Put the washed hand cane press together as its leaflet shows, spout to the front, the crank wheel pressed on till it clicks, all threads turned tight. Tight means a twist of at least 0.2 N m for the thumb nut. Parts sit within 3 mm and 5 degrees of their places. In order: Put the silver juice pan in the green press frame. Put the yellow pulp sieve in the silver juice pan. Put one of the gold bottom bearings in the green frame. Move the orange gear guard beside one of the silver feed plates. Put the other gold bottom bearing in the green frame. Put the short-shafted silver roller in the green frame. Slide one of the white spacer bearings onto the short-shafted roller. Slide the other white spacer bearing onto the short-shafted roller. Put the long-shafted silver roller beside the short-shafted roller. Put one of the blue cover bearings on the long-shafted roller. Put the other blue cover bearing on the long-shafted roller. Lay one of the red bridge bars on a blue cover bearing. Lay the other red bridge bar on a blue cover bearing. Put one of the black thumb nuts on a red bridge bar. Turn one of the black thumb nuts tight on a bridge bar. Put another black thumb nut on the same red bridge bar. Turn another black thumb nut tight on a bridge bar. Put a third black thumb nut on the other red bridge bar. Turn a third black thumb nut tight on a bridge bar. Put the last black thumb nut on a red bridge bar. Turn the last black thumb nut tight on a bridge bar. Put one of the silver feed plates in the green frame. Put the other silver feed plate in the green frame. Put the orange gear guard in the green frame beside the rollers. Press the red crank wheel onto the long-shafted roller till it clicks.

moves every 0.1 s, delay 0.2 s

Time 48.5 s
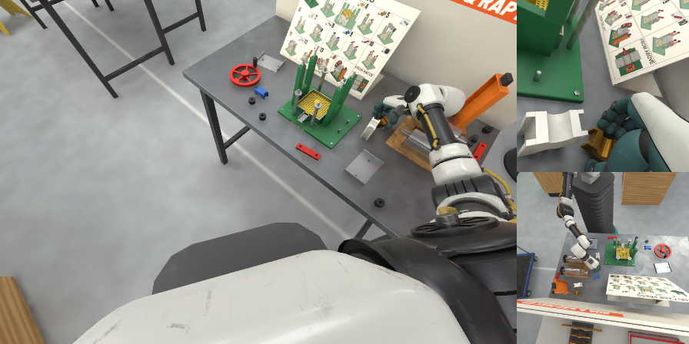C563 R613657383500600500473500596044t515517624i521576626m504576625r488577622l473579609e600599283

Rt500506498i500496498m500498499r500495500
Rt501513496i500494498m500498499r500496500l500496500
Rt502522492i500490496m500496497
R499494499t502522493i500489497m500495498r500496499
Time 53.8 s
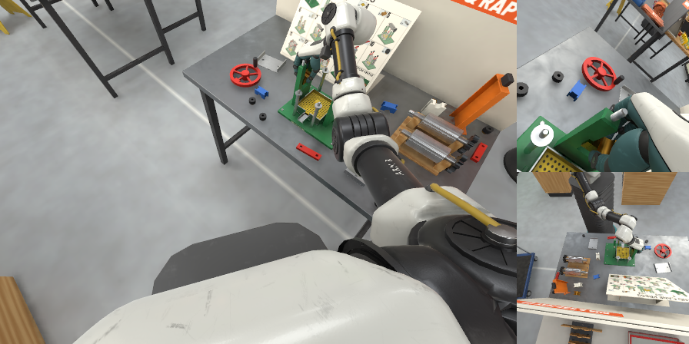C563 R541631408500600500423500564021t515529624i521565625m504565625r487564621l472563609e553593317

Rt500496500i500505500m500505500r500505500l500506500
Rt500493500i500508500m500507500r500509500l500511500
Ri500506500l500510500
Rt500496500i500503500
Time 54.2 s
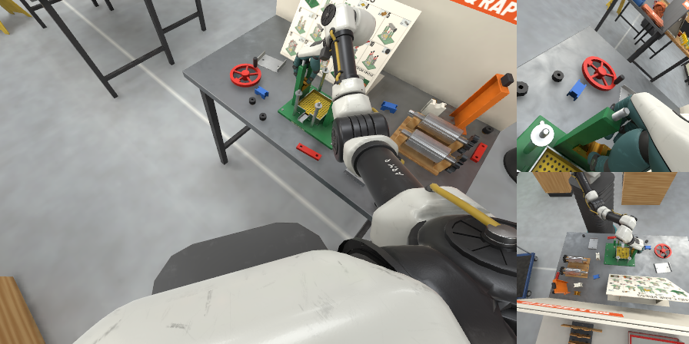C563 R541631409500600500423500564027t515526624i521568625m504568625r487566621l472566609e553594317

hold
hold
hold
hold
R499485499
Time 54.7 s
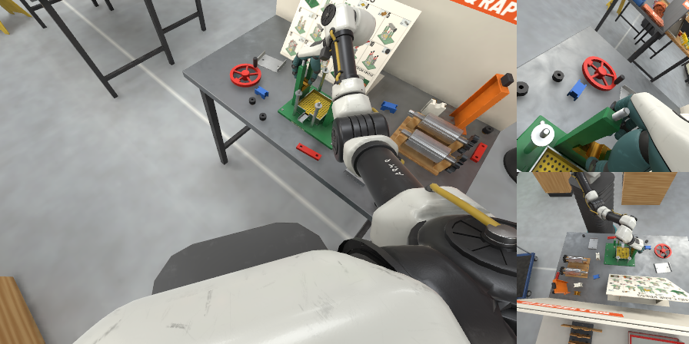C563 R541631409500600500423500564038t515520624i521573625m504573625r487574621l472576609e553594317

R499470499
R500460499
R500458498
R499457499
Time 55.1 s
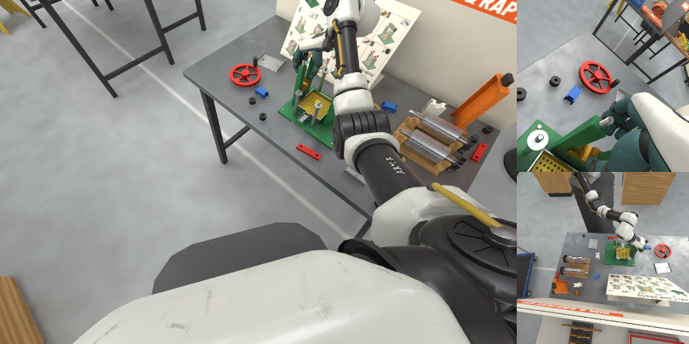C563 R541623408500600500423500564038t515520624i521573625m504573625r487574621l472576609e553592318

R500458499
R508460500500504500500
R517465501499508500500
R526476502499512500500
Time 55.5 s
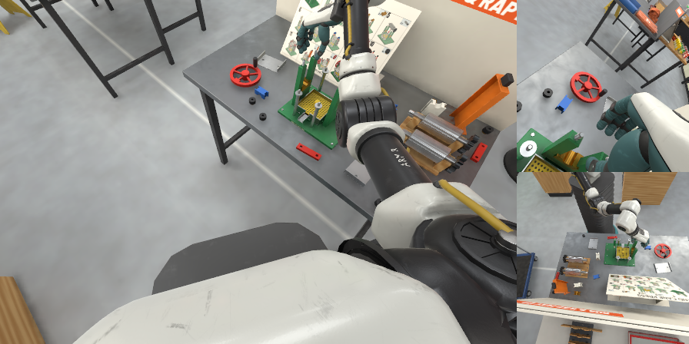C563 R542606409500600500424500565038t515520624i521573625m504573625r487574621l472576609e554586321

R532489504499514499500
R528506503499513499500
R520517502500509500500
R510514500500505500500
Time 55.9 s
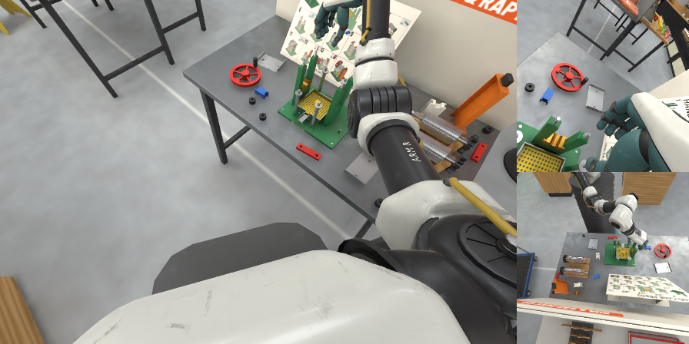C563 R554598411500600498437501577038t515520624i521573625m504573625r487574621l472576609e558581323

hold
hold
hold
hold
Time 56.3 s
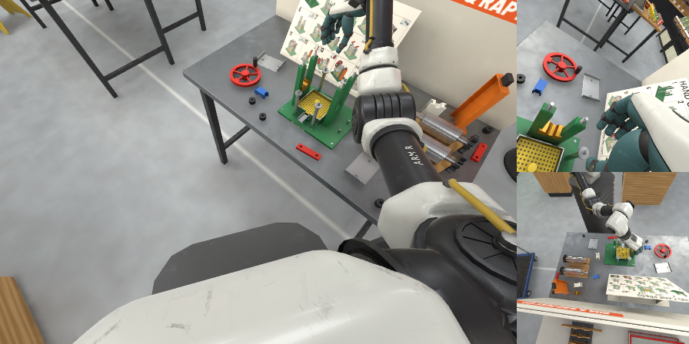C563 R557603411500600498442502581038t515520624i521573625m504573625r487574621l472576609e561583321

hold
B500498498
B499490491
B498479481
B498470472
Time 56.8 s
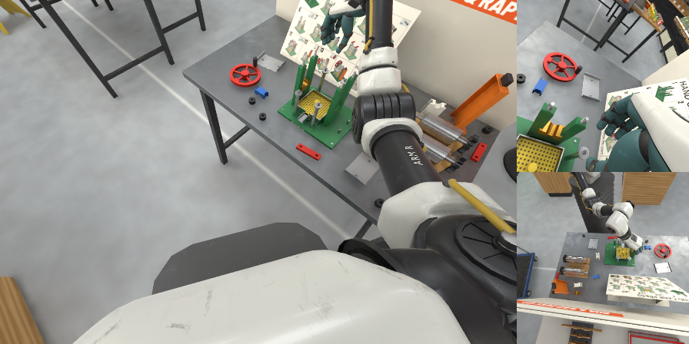C563 R558603411500600498442502581038t515520624i521573625m504573625r487574621l472576609e561583321

B497463465
B496457460
B496456459
B496457460
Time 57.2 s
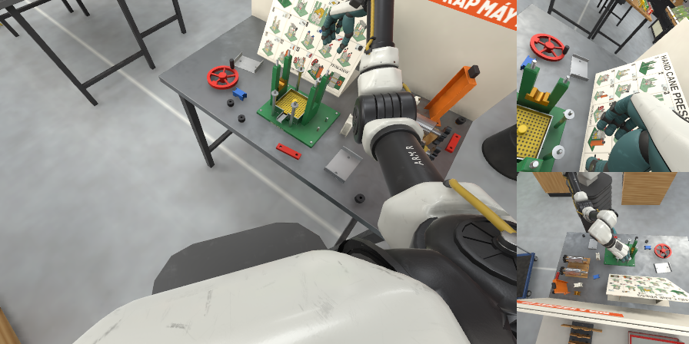C563 R558603411501600498442502581038t515520624i521573625m504573625r487574621l472576609e562583321

B496462464
B497469470
B498477478
B499488488
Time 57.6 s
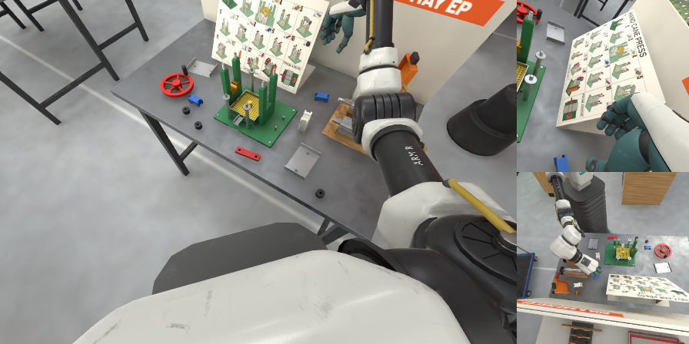C563 R557603411500600498442502581038t515520624i521573625m504573625r487574621l472576609e559584321

hold
hold
hold
hold
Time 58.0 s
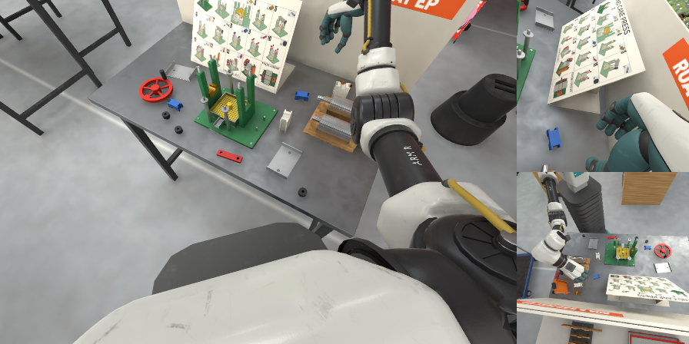C563 R556603411500600498442502581038t515520624i521573625m504573625r487574621l472576609e559584321

hold
hold
hold
hold
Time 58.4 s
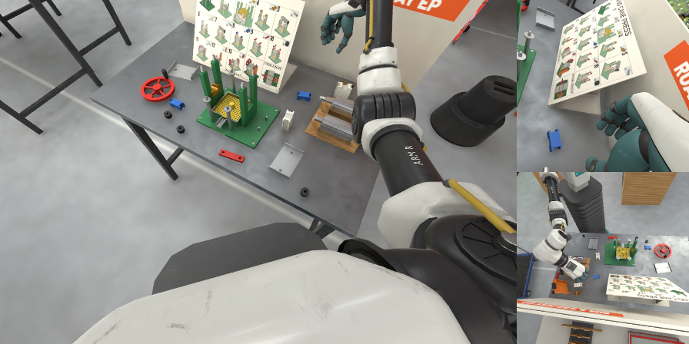C563 R558603411500600498442502581038t515520624i521573625m504573625r487574621l472576609e561583321

R498498498
Rt500497501i500505501m500496498r500499500
Rt500487502i498515502m500483488r500488495l501494499
Rt500476501i496525500m501472468r501473479l504477490
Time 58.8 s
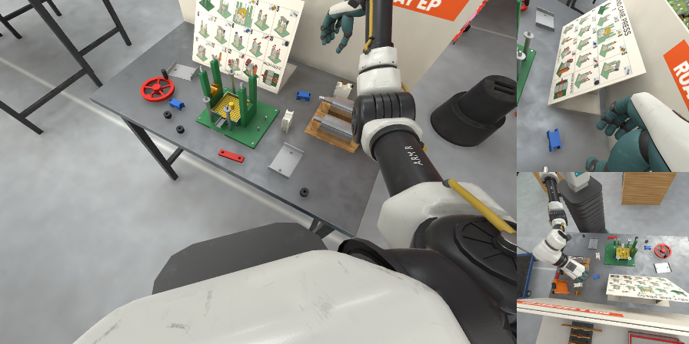C563 R557603411500600498442502581038t515520624i521573625m504573625r487574621l472576609e561583321

Rt500473498i495526497m502476458r502469459l507463469
Rt500480497i496518496m502488464r503479456l505470455
Rm501498480r502492470l502487462
Rl500499482
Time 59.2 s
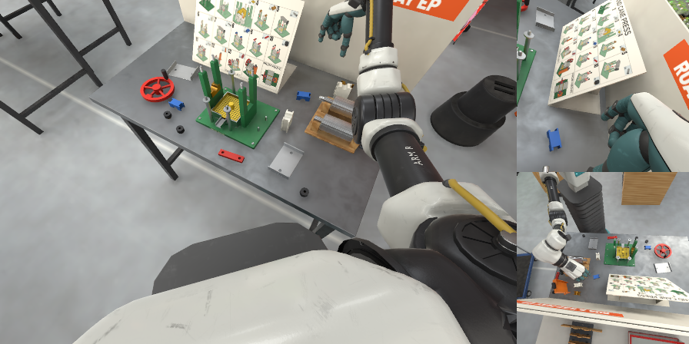C563 R558603411500600498442502581058t515498626i517597626m505546595r488547600l476552599e561584321

Rm500500497r500499494l501500495
Rr500501495l501500497
hold
Rr500500499l500500499
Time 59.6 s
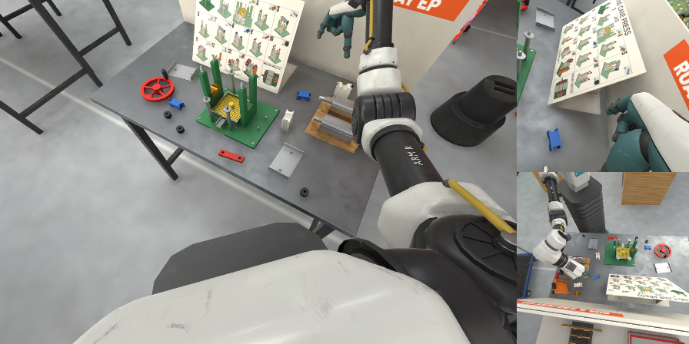C563 R558603411500600498442502581071t515488623i515606624m506544575r490539570l479538562e561584321

Rr500500499l500501500
hold
R500498499t500502500i500496501
R508496499500504500500t500511501i500482502
R520494498500509500500t500513501
R533493498501514500500t500515501i500486501
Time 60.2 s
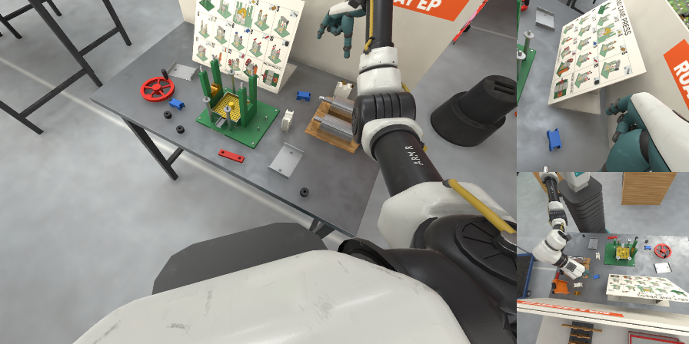C563 R558603411500600498442502582069t515490623i515604624m506544574r490540566l479539560e561583321

R544491498501518500500t500513500i500489500
R550490498501520500500t500513500i500490500
R552490498501522499500t500503500i500499500
R552490499501523499500t500510499i500492499m500500498r500500499l500500498
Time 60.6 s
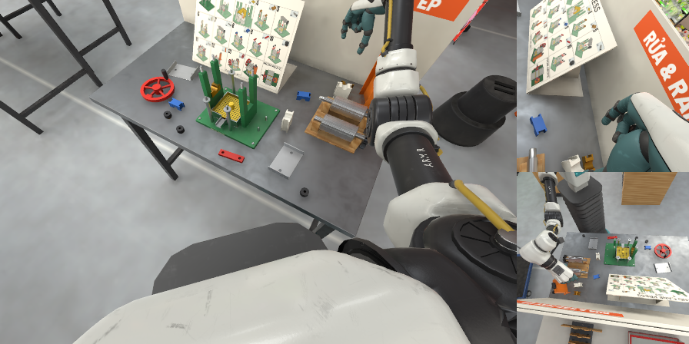C563 R574600411500600499462501593042t515507624i515584626m506544574r490540566l479539560e568583319

R550490499501522500500t500503500i500498500m500499500r500500501l500499500
R544490498501519500500m500500501
R535492498500515499500t500500501m500500501r500500501l500500501
R521494498500509499500t500501500
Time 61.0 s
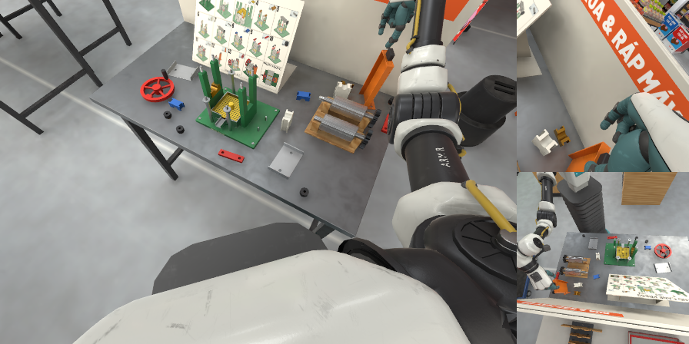C563 R597597412499600500495500600030t515515624i515577625m506543574r490540566l479539559e576580318

R507496498t500501500
hold
hold
hold
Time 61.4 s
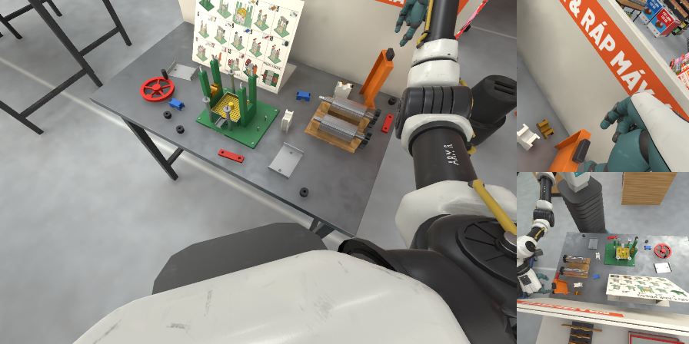C563 R605596411500600500506500600030t515515624i515578626m506544574r490540566l479539560e578576318

hold
R499513498
R499527498
R500531498
R500526498
R499515498
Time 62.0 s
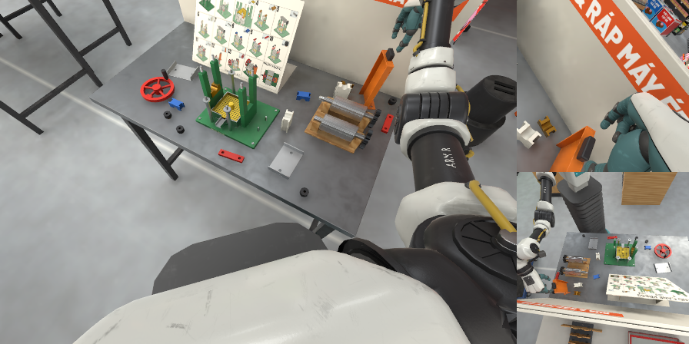C563 R605602411500600500506500600030t515515624i515578626m506544574r490540566l479539560e579580316

R498503498
hold
hold
Rt500506500i500494500
